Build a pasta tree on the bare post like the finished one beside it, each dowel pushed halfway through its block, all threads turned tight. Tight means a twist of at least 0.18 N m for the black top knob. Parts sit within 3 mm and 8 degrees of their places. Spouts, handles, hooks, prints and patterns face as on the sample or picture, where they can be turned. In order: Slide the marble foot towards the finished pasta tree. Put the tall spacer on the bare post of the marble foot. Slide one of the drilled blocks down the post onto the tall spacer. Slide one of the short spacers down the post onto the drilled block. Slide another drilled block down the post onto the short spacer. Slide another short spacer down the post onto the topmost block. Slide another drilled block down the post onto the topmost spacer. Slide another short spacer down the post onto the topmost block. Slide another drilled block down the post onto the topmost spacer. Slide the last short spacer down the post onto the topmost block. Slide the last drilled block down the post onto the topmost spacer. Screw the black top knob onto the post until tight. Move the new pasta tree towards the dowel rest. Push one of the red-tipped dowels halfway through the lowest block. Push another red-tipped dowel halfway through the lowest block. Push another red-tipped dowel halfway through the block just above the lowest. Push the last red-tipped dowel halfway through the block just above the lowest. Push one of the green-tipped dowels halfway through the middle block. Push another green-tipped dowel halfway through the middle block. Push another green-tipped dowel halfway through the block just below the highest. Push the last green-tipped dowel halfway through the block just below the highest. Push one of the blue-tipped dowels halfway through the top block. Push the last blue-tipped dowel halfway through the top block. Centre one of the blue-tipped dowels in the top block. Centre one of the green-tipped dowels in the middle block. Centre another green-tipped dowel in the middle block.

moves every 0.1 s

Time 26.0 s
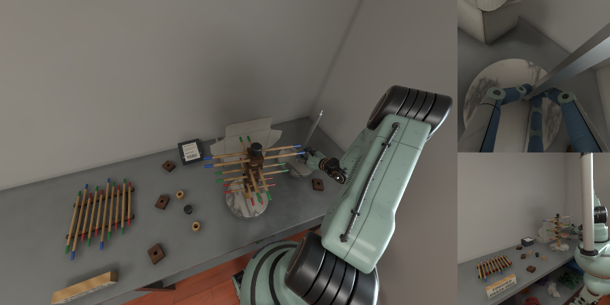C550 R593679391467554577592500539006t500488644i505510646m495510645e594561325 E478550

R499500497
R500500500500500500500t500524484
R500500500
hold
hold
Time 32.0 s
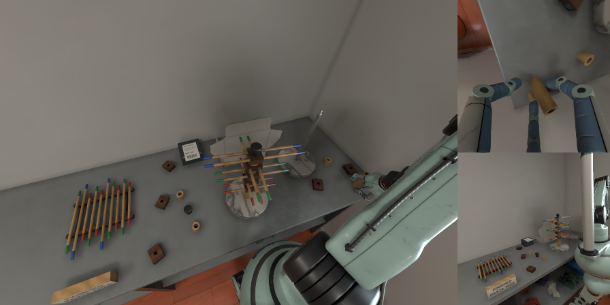C550 R650677346511589543521455587047t500469647i528516647m473516646e605544300 E478550

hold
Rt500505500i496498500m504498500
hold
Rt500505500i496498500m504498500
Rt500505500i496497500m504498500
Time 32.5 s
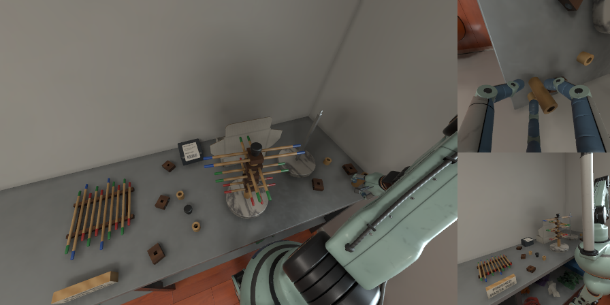C550 R650677346511589544521455587038t500474647i524514647m477514646e605545300 E478550

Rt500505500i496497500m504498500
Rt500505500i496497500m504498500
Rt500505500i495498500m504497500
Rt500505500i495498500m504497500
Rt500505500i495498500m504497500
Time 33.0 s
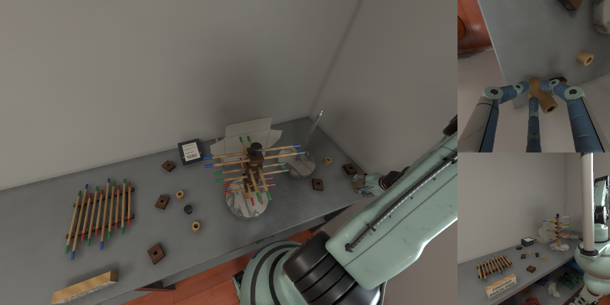C550 R650677346511589544521455587022t500482647i517510647m482510647e605545300 E478550

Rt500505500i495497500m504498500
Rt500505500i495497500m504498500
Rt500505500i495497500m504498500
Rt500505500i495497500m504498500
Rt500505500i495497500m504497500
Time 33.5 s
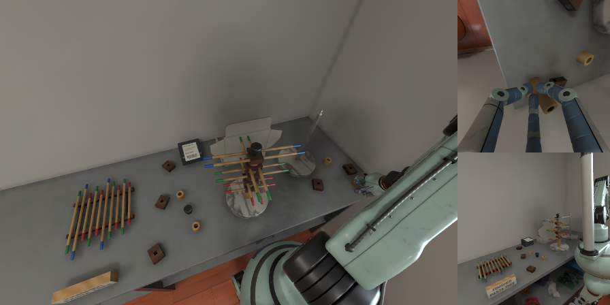C550 R650677346511589544521455587008t500490647i510506647m488507647e605545300 E478550

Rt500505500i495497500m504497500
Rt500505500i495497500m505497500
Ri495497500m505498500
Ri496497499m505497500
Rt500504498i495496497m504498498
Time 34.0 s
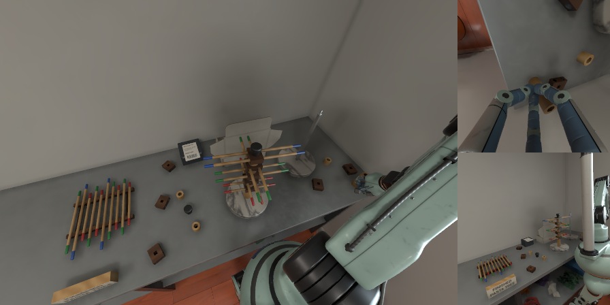C550 R650677346511589544521455587000t500493648i507504649m492504648e605545300 E478550

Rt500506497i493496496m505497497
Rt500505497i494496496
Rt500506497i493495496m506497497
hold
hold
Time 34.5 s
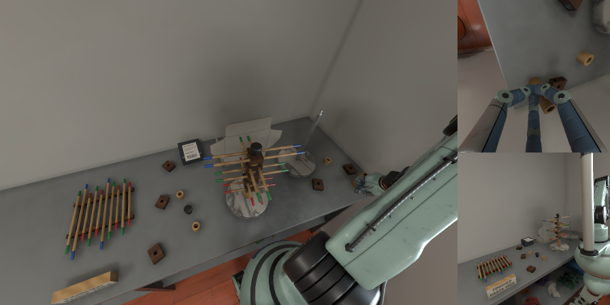C550 R650677346511589544521455587000t500494647i506504648m493504647e605545300 E478550

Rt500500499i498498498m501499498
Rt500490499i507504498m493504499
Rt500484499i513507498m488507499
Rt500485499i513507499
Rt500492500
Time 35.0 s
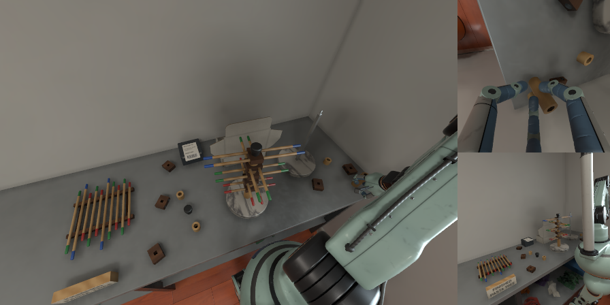C550 R650677346511589544521455587025t500478646i517510646m482510646e605545300 E478550

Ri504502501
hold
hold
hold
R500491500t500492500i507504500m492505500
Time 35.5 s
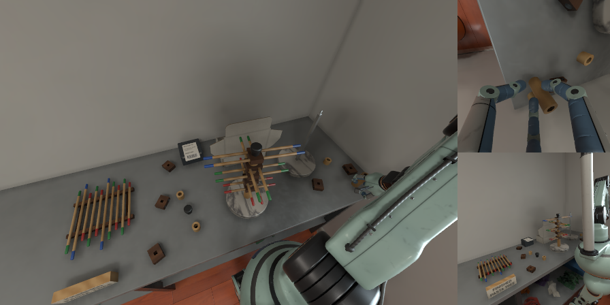C550 R650676346511589544521455587030t500477647i520512647m480511646e605545300 E478550

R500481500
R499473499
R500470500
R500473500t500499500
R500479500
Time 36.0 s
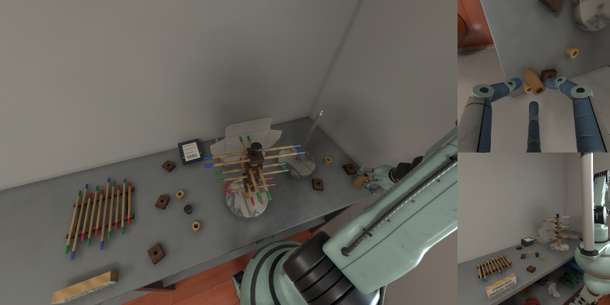C550 R650662346511589544521455587046t500469647i527516647m473516646e598536296 E478550

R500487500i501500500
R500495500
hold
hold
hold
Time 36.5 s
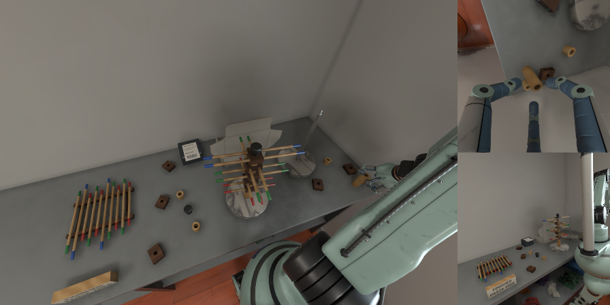C550 R650660346511589544521455587047t500468647i527516647m473516646e597534295 E478550

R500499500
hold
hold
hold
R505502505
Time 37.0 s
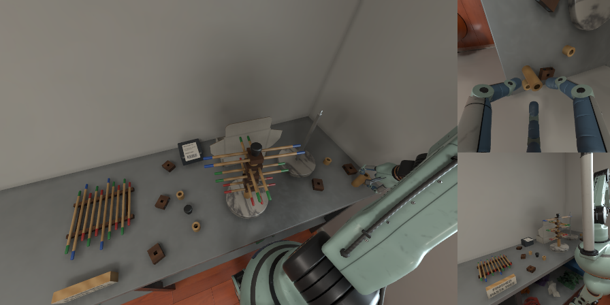C550 R650660346511589544521455587047t500468647i527516647m473516646e597534295 E478550

R509504512
R515505519
R518506522501500500500
R515505519
R511503513
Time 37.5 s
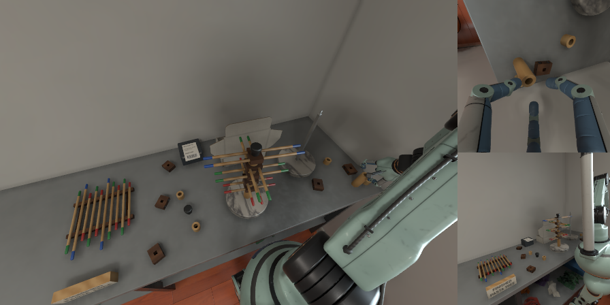C550 R658663355511589544522455587047t500468647i527516647m473516646e601540300 E478550

R506501507
R502500503
hold
hold
hold
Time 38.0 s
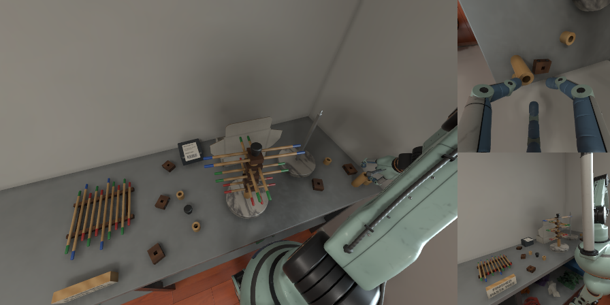C550 R659663357511589544521454586047t500468647i527516647m473516646e602542301 E478550

hold
hold
R501506499
R501512499
R501516499
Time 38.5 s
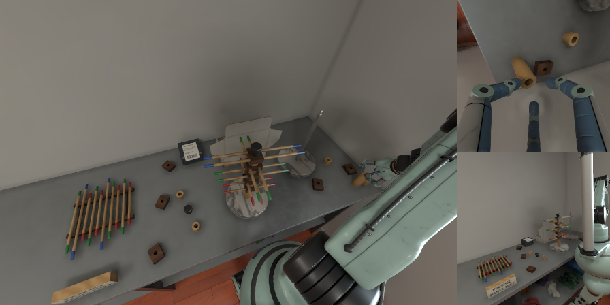C550 R659666356511589544521454586047t500468647i527516647m473516646e603543301 E478550

R500517500
R500518500
R500517500
R500516500
R500513500
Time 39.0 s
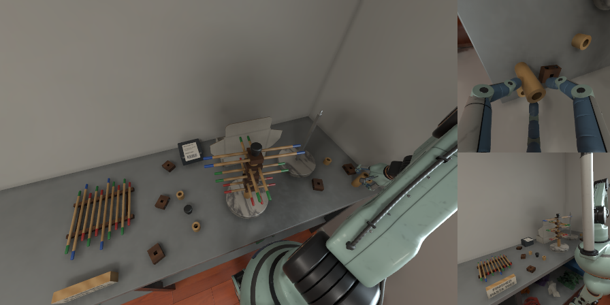C550 R659675356511589544521454586047t500468647i527516647m473516646e607549304 E478550

R499508499
hold
R500500500
Rt500505500i495497500m504498500
hold
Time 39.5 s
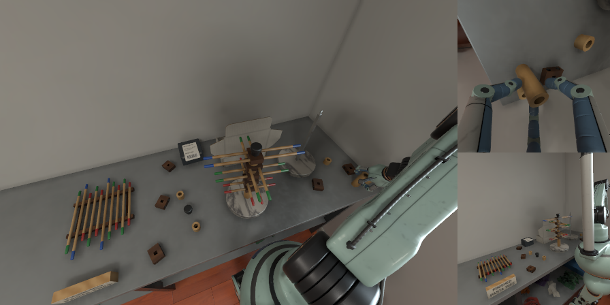C550 R659677356511589544521454586042t500471647i525514647m474515646e607550304 E478550

Rt500505500i495497500m504498500
Rt500505500i495497500m504497500
Rt500505500i495497500m504497500
Rt500505500i495497500m504498500
Rt500502499i496498498m503498499
